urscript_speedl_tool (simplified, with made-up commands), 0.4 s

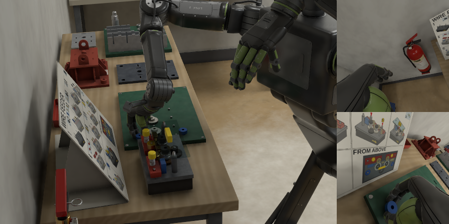R -128 875 1479, 1 100 1, -61 0 79, 19, tips 16 29 125, 24 62 125, 7 65 126, -10 42 59, -22 41 53. L 169 487 1067, 0 100 0, 85 0 53, 96, tips 15 12 123, 21 -106 124, 4 -106 125, -13 -107 122, -28 -104 102. Base. Camera 1766, -2 47 88, 100 4 0

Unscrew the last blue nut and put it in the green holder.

right: speedl(in_tool([0.000, 0.000, 0.000, 0.00, 0.00, 0.00]), a=5)
right: rq_move(194)
right: set_thumb([0.000, -0.016, 0.002])
right: set_index([0.001, 0.013, 0.002])
right: set_middle([0.000, 0.013, 0.002])
right: set_ring([0.000, 0.000, 0.002])
right: set_little([0.000, -0.002, 0.002])
left: speedl(in_tool([0.000, 0.000, 0.000, 0.00, 0.00, 0.00]), a=5)
left: rq_move(0)
left: set_thumb([0.000, 0.000, 0.000])
left: set_index([0.000, 0.000, 0.000])
left: set_middle([0.000, 0.000, 0.000])
left: set_ring([0.000, 0.000, 0.000])
left: set_little([0.000, 0.000, 0.000])
set_base([0.000, 0.000, 0.000])
